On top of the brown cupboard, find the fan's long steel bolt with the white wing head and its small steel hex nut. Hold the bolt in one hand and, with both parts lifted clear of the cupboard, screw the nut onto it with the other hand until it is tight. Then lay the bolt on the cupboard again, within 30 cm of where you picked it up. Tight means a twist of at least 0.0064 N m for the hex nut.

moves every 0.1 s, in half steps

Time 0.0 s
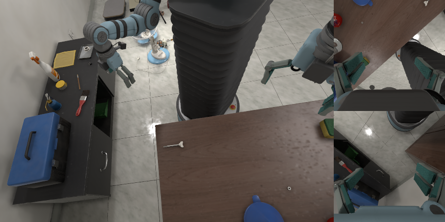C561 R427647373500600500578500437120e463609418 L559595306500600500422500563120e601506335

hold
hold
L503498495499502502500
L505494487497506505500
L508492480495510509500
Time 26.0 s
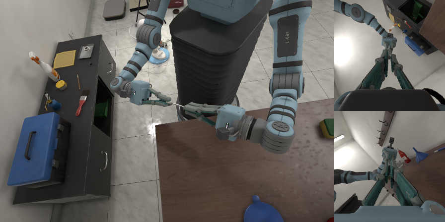C561 R480625326584478450476568430004e463622404 L500620313417523550483576437006e578627333

L497500501432518541500
L497498501417522552500
L497498501414524555500
L499498502415524553500
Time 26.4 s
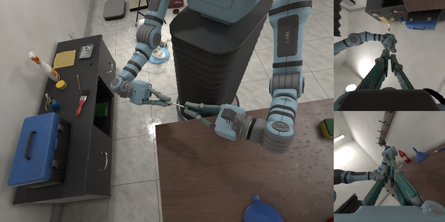C561 R480625326584478450476568430004e463622404 L500620313416522550452515414006e578627333

L499498502415524553500
L499498502415524553500
L498500504415522551500
L498500504415522553500
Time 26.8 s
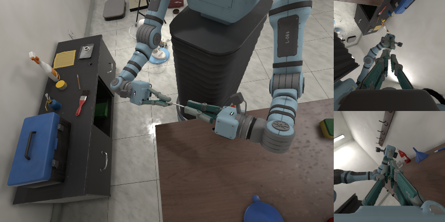C561 R480626326584478450476568430004e463622404 L500620313416523550447443437006e578627333

L499498502414524555500
L499498502415524553500
L498500504415524553500
L498500504415524553500
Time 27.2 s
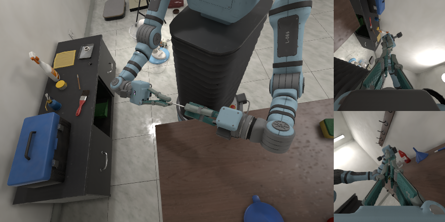C561 R480625326584478450476568430004e463622404 L500619313417522551473404498006e578627333

L499500502415522551500
L499500502413522552500
L498500504415522553500
L499500502417524552500
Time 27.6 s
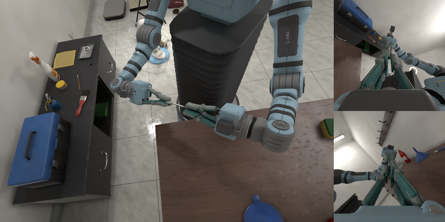C561 R480625326584478450476568430004e463622404 L500619313416522550510416554006e578627333

L499500502415524553500
L499502502415522553500
L499502502415522553500
L499500502415524553500
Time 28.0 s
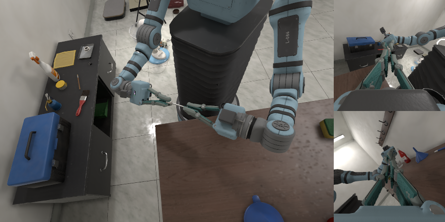C561 R480626326584478450476568430004e463622404 L501620313416522550545476586006e578627333

L499500502415524551500
L497502501415522553500
L497502501415522553500
L499500502414524555500
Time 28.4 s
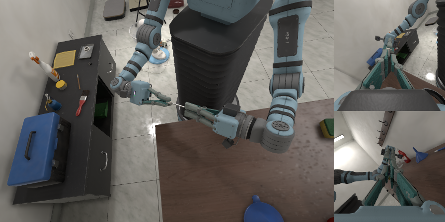C561 R480625326584478450476568430004e463622404 L501620313417522551553557562006e578627333

L499500502415524553500
L497500501415522553500
L497500501415522553500
L497500501415524553500
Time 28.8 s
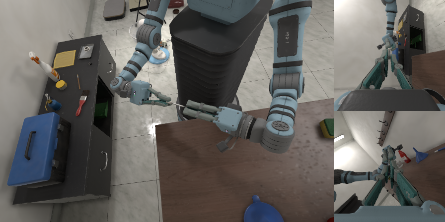C561 R480625326584478450476568430004e463622404 L500620313417523550527596502006e578627333

L497500501422522548500
L497500501450514533500
hold
L499500502497500501500
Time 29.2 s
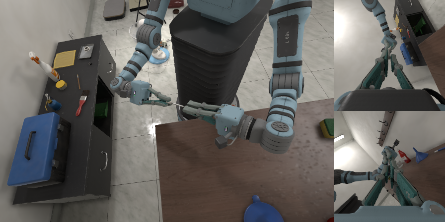C561 R480625326584478450476568430004e463622404 L500620313417522551508595471006e577627333

hold
hold
L499500502503500499512
hold
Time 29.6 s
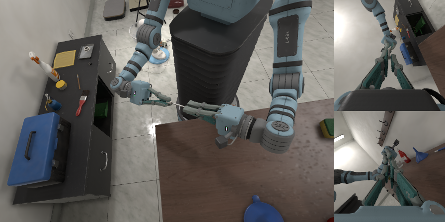C561 R480625326584478450476568430004e463622404 L500620313417523551508595471010e578627333

hold
hold
L500500500506498496500
L500500500536490478500
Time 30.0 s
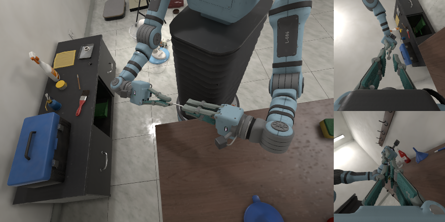C561 R480625326584478450476568430004e463622403 L500620313417522551512597477018e577627333

L499500502569480457500
L501500503585476447500
L502498501585478447500
L502498501588476446500
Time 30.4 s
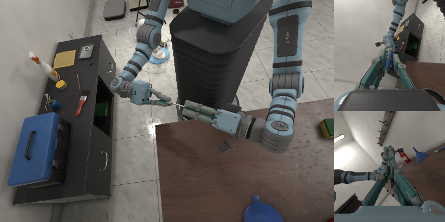C561 R480625326584478450476568430004e463622403 L500620313417522551546579540018e578627333

L499498502586476445500
L499498502589476444500
L500498500587476448500
L502500501587476448500
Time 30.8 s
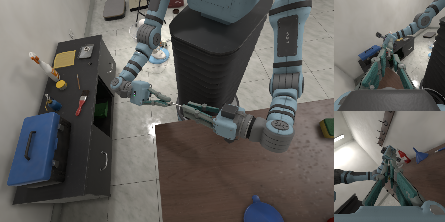C561 R480625326584478450476568430004e463622403 L500620314416522550554514583018e578627333

L502498501586478445500
L500498500589478444500
L497498501588476446500
L497498501588476446500
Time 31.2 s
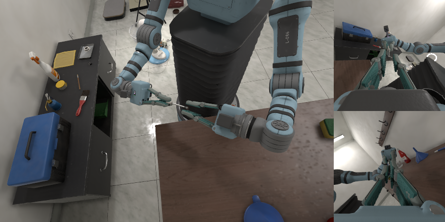C561 R480625326584478450476568430004e463622403 L500620314417522550534448579018e578627333

L500498500588476446500
L500500500588476446500
L500500500586476445500
L500498500586476445500
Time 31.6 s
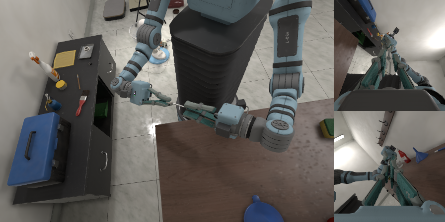C561 R480625326584478450476568430004e463622403 L500620313416523550485403520018e578627333

L499498497588476446500
L498500499587476448500
L500502500588476446500
L500502500589476444500
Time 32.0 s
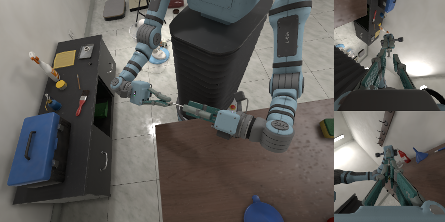C561 R480625326584478450476568430004e463622403 L500620313416523550452426453018e578627333

L500500500588476446500
L500500500588476446500
L500500500585478447500
L500500500588476446500
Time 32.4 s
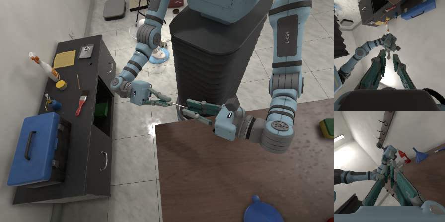C561 R480625326584478450476568430004e463622403 L500620313417523550447495415018e577627333

L500502500582478450500
L502502501549486471500
hold
L500498500501500498500
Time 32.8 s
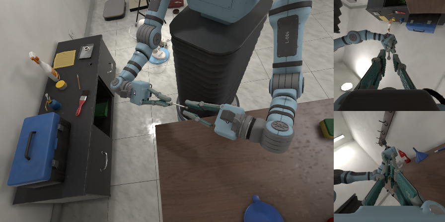C561 R480625326584478450476568430004e463622403 L500620313416523550457530415018e578627333

hold
L499500502
L499500502500500500488
hold
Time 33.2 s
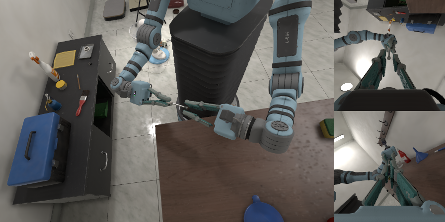C561 R480625326584478450476568430004e463622403 L500620313417523550457530415013e577627333

hold
hold
L500500500494502504500
L500500500463510524500
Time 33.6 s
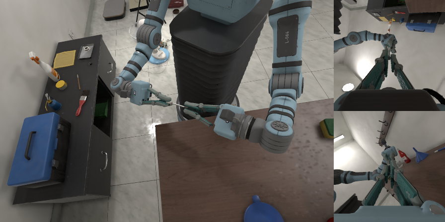C561 R480625326584478450476568430004e463622403 L500620313417523550456528415006e577627333

L500498500430518545500
L500498500415522553500
L502498501413524552500
L501498503412524554500
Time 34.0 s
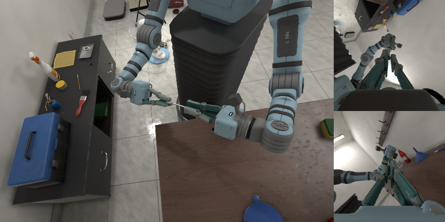C561 R480625326584478450476568430004e463622403 L500620313416523550446452431006e577627333

L499498502414524555500
L500500500412524554500
L502500501413524552500
L501498503415524553500
